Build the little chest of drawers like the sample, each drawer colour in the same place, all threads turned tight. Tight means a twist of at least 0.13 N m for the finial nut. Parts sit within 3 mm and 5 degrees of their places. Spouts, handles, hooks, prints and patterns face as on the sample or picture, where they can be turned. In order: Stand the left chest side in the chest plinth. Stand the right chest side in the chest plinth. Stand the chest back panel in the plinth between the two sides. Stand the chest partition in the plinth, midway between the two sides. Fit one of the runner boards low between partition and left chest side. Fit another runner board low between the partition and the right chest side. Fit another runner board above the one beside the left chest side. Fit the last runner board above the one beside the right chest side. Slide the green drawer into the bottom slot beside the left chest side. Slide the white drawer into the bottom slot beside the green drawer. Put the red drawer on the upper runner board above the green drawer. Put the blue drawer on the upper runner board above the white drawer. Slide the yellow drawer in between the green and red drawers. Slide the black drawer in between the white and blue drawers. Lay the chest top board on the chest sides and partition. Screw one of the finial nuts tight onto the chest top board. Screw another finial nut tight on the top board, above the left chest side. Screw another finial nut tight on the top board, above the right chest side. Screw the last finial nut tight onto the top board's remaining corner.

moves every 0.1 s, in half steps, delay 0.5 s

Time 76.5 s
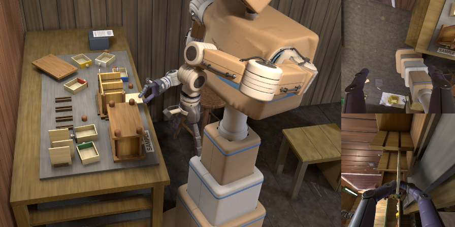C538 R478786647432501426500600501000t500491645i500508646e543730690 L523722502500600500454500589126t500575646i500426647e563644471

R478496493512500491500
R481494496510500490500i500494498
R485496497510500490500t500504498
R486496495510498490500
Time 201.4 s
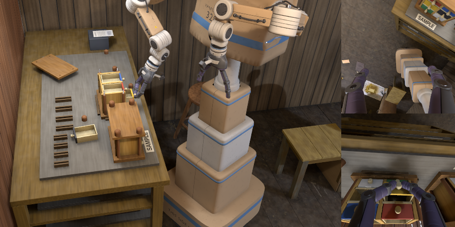C538 R472781645455588486525497403007t500490645i500513646e475681681 L552722579500600500432500574126t500575646i500426647e600643560

hold
R502498501
hold
hold
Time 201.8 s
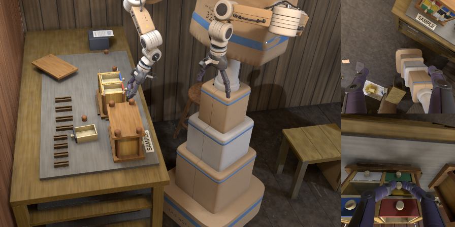C538 R465781644455588486525497403007t500490645i500513646e472682686 L552722579500600500432500574126t500575646i500426647e600643560

R499496502i500469482
R494496501
hold
Rt500519490i500470483
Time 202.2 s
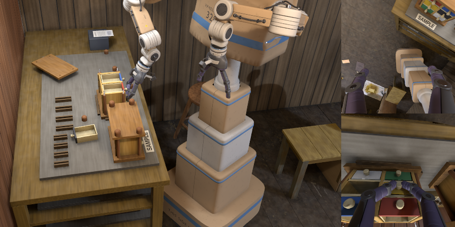C538 R464781644455588486525497403007t500490645i500513646e472682686 L552722579500600500432500574126t500575646i500426647e600643560

hold
hold
Rt500510496i500484493
Rt500500501i500499500
